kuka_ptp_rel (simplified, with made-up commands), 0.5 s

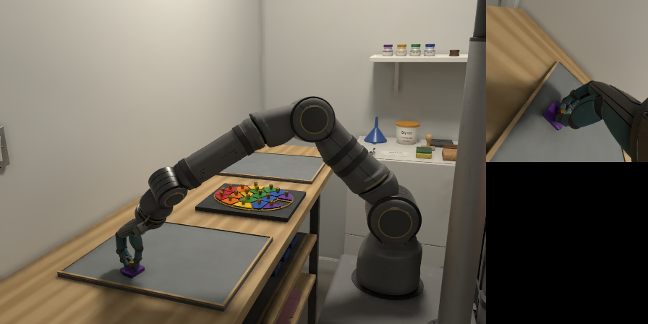R joints -9 34 20 86 -52 39 69, 585 181 33, 0 0 -100, 98 -18 0, 7, tips 13 29 105, 20 50 106, 6 47 106. Torso joints 527. Base. Camera 37 919 512, 34 -90 -28, -94 -35 -2

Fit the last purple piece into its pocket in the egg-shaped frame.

PTP_REL {A1 1.55, A2 -2.19, A3 1.53, A4 -0.35, A5 2.44, A6 1.62, A7 -3.61}
GRIP(0.0)
SET_thumb({thumb_x 0.9, thumb_y 7.1, thumb_z -2.3})
SET_index({index_x -0.8, index_y -4.9, index_z -1.6})
SET_middle({middle_x -1.0, middle_y -3.5, middle_z -1.6})
